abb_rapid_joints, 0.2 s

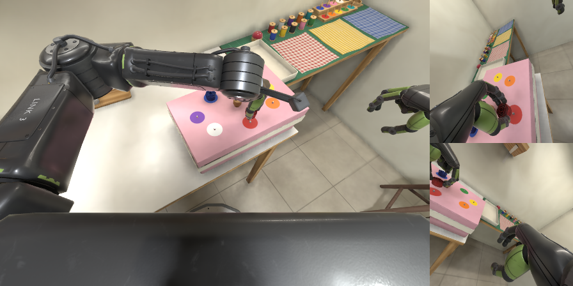R joints 119 120 -107 132 84 -54 -3, 342 -419 218, 26 1 -96, 93 25 26, 43, tips 15 18 124, 24 76 125, 6 76 125, -10 40 66, -21 39 59. L joints 85 8 -87 111 50 -84 75, 398 -111 179, 1 -1 -100, -88 48 -1, 26, tips 15 -26 124, 24 -66 125, 6 -69 125, -10 -43 56, -22 -41 51. Torso joints 400. Base. Head 0 62. Camera 85 -3 569, 47 0 -88, 0 -100 0
T_ROB_R: MoveAbsJ [119.1,120.4,-106.7,131.6,84.2,-53.9,-3.3], vmax, fine, tool0;
T_ROB_R: g_MoveTo 43.0;
T_ROB_R: Set_thumb [14.7,18.0,123.8];
T_ROB_R: Set_index [24.0,76.0,125.0];
T_ROB_R: Set_middle [6.1,76.0,125.0];
T_ROB_R: Set_ring [-10.0,40.4,66.1];
T_ROB_R: Set_little [-21.1,39.5,59.3];
T_ROB_L: MoveAbsJ [85.1,8.4,-86.5,111.3,50.3,-83.6,75.0], vmax, fine, tool0;
T_ROB_L: g_MoveTo 25.7;
T_ROB_L: Set_thumb [15.0,-26.4,123.9];
T_ROB_L: Set_index [24.4,-65.5,125.0];
T_ROB_L: Set_middle [6.5,-68.7,125.4];
T_ROB_L: Set_ring [-10.1,-43.4,55.7];
T_ROB_L: Set_little [-21.8,-41.4,51.2];
Set_torso [399.6];
Set_base [0.0,0.0,0.0];
Set_head [-0.1,61.9];

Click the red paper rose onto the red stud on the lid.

T_ROB_R: g_MoveTo 43.3;
T_ROB_R: Set_thumb [14.8,17.7,123.8];
T_ROB_R: Set_index [24.0,76.1,125.0];
T_ROB_R: Set_middle [6.0,76.0,125.0];
T_ROB_R: Set_ring [-10.1,40.4,66.2];
T_ROB_R: Set_little [-20.8,39.5,59.3];
T_ROB_L: MoveAbsJ [84.8,8.0,-86.8,111.2,49.9,-83.6,75.4], vmax, fine, tool0;
T_ROB_L: g_MoveTo 10.4;
T_ROB_L: Set_thumb [17.5,-49.5,116.8];
T_ROB_L: Set_index [21.7,-55.8,122.0];
T_ROB_L: Set_middle [6.3,-55.6,120.5];
T_ROB_L: Set_ring [-10.3,-43.7,55.5];
T_ROB_L: Set_little [-21.1,-40.6,52.1];
Set_base [0.1,-0.1,0.0];
